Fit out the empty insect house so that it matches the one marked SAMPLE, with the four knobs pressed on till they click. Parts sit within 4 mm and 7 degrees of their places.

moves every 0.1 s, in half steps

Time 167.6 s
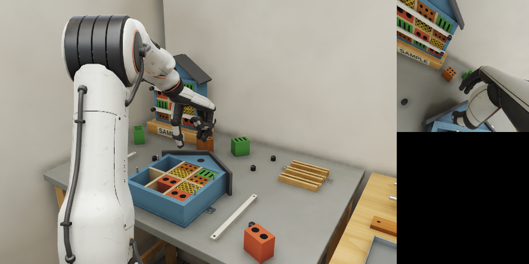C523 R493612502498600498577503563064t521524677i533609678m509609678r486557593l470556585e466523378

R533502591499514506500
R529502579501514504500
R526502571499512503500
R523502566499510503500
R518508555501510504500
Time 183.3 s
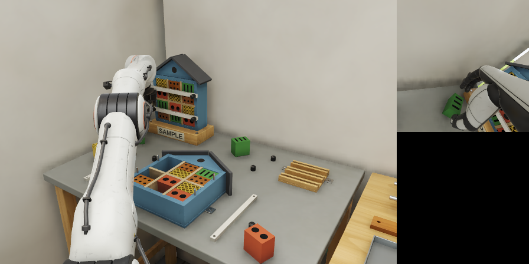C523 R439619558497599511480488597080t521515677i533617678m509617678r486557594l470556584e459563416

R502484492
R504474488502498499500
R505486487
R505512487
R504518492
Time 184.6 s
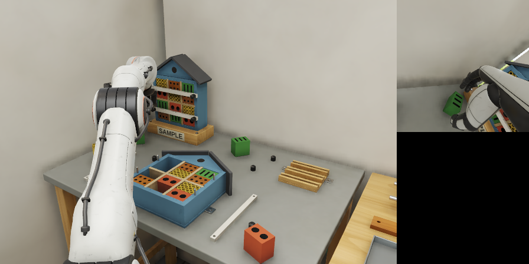C523 R440620556497599512479488597080t521515677i533617678m509617678r486557594l470556584e459559414

R493524507
R498522501
R499512498
R501504497
hold
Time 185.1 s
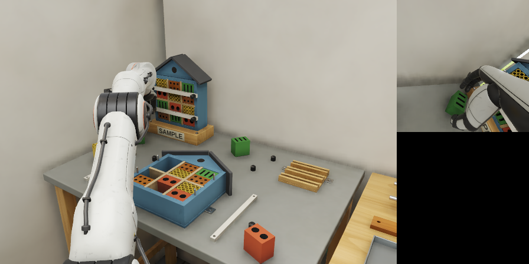C523 R439625558497599512479488597080t521515677i533617678m509617678r486557594l470556584e459562416

hold
R501504497t500503500i500497500m500498500
R499512496t500505500i500495500m500495500
R498512497
R499502498t500504500i500495500m500495500
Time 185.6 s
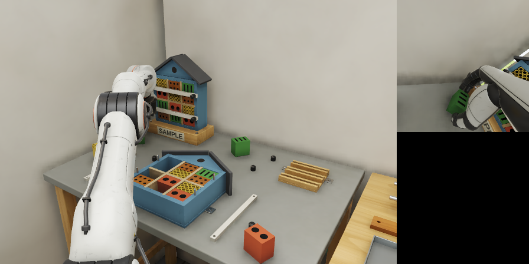C523 R439627558497599512479488597071t521520677i533612678m509613678r486557594l470556584e459562416

Rt500504500i500495500m500495500
Rt500504500i500495500
Rt500504500i500495500m500496500
Rt500504500i500495500m500496500
Rt500504500i500495500m500496500
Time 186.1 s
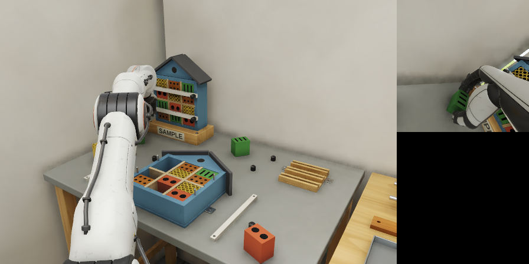C523 R439627558497599512479488597058t521525677i533604678m509606678r486557594l470556584e459562416

Rt500504500i500495500m500496500
Rt500504500i500495500m500496500
Rt500500499i500501500m500496500
Rt500501500i500499500m501500500
Rt501507499i500497499m500499499r500500499l500500499
Rt501514498i500493499m500496499r500500496l500500496
Rt501517497i499492498m499494498l501500496
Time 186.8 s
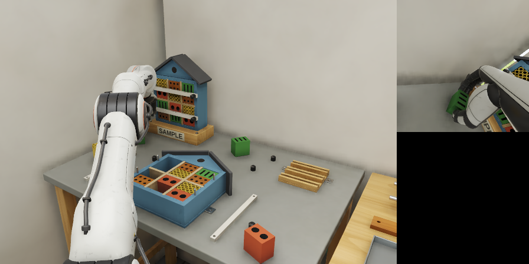C523 R439628558497599512479488597053t521528677i534601678m509602677r486557592l470556583e459562416

Rr500500496l501501496
Ri499491499m500493499r500500496l501501496
Rm500493499r500500496
R501494497r500501496l500501497
R499480496i499492498r500501496l500501497
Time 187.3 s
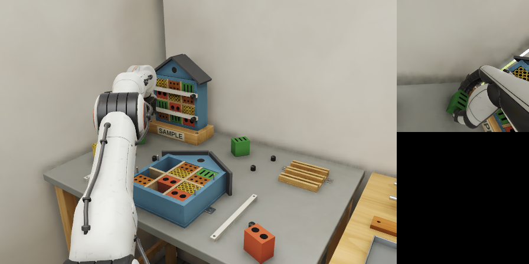C523 R439627558497599512479488597051t521529676i534601678m509602678r486557586l470557577e459562416

R501458494
R504430485500498500500r499501496l500501497
R509416470500494500500
R516418448500490500500
R521426431500488500500r500502498l500501499
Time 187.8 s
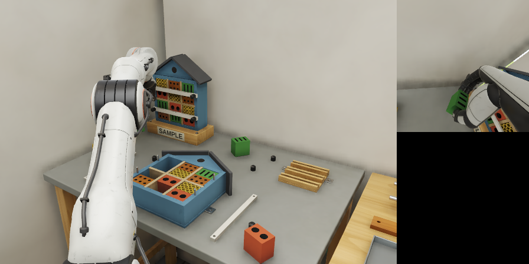C523 R440611552497599512475487596051t521529676i533601678m509602678r486559581l469559573e460552410

R527442414498484501500
R529456401498480501500
R535472392497480499500
R535482384496478501500
R537492383496478501500
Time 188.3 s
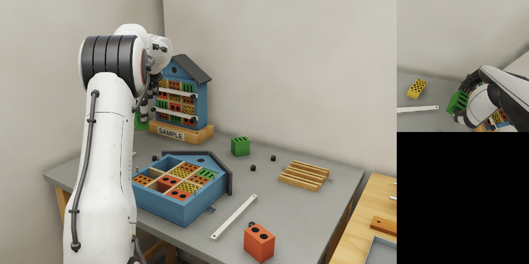C523 R448600525495599513459486590051t521529676i533601678m509602678r486560580l469560572e466529387

R535496384496478501500
R534498383496476501500
R536500382496476501500
R538500381496476501500
R537498383494478499500
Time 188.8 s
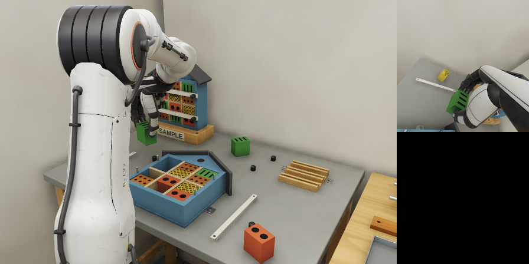C523 R458600493493599512441486579051t521529676i533601678m509602678r486560580l469560572e468517363

R535500384493478500500
R535502384493476500500
R537504383494476499500
R537504383494476499500
R534510393494478502500
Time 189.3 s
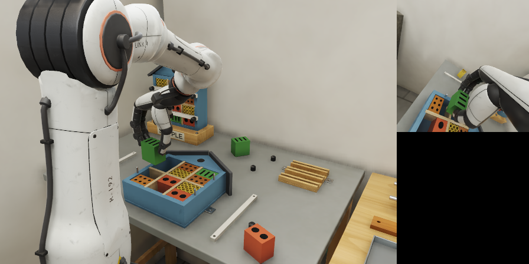C523 R467600462491599511425486565051t521529676i533601678m509602678r486560580l469560572e466513344

R530514405494482502500
R522520429493486500500
R514526459
R507526481494496499500
R503514493
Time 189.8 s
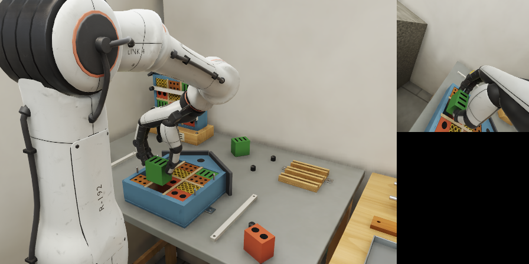C523 R471606446490599508419487558051t521529676i533601678m509602678r486560580l469560572e465513339

R501506497
hold
hold
R502498499
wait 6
R502500499
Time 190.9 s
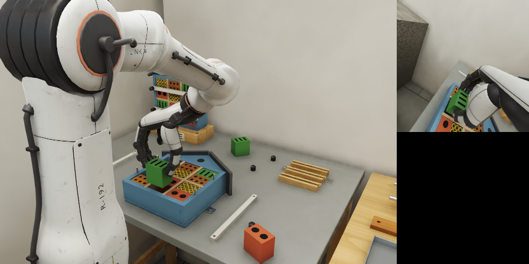C523 R472607446490599507419488557051t521529676i533601678m509602678r486560580l469560572e465513340

hold
hold
hold
R501500497
R499504498502500499500
R499508498502502499500
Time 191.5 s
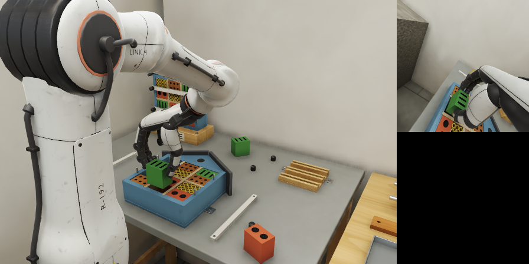C523 R472608446490599507419488557051t521529676i533601678m509602678r486560580l469560572e465513340

R498510497502502499500
R498510497502502499500
R501510497t502515498m500493498r499501499
R502510499502500499500
R502510499
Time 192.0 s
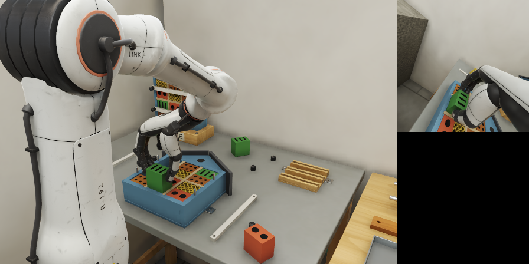C523 R471611446492599508420488558051t522528677i533601678m509601678r485561579l469560572e465513340

R501510497
R501510497
R502508499
R502508499
R501510497
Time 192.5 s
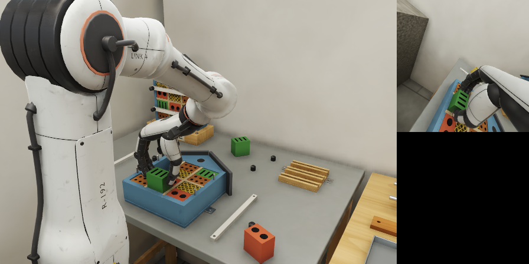C523 R472614446492599509420488558051t522528677i533601678m509601678r485561579l469560572e466513341

R501510497
R499510498
R499510498
R501508497
R502508499
